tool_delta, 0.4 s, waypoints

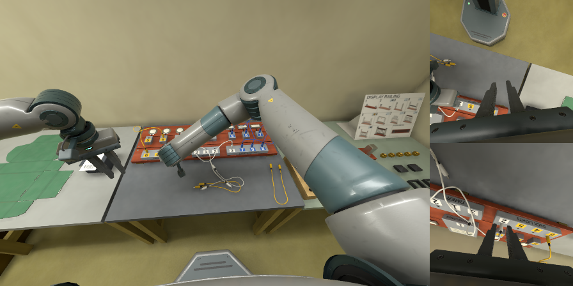R -187 579 484, -14 73 66, -97 4 -26, 26. L -346 439 273, 0 100 0, -87 0 -49, 26. Base. Camera 681, 0 73 69, 100 0 0

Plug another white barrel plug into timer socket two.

R551441436513551472500 L500501500 B500500500
